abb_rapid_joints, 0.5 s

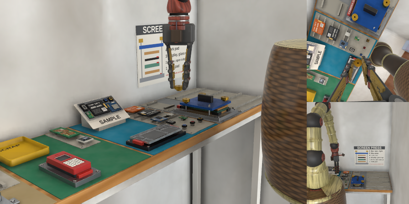R joints 5 13 43 100 1 23 -119, 497 -35 153, 0 1 -100, -92 -40 0, 26. Torso joints 418. Base. Camera -94 852 366, 60 -76 -25, -79 -61 -2
MoveAbsJ [4.8,13.0,43.0,100.3,1.3,23.5,-119.2], vmax, fine, tool0;
g_MoveTo 25.9;
Set_torso [418.3];
Set_base [0.0,0.0,0.0];

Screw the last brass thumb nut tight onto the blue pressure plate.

MoveAbsJ [21.3,16.3,43.3,97.7,0.3,22.3,-163.2], vmax, fine, tool0;
g_MoveTo 20.3;
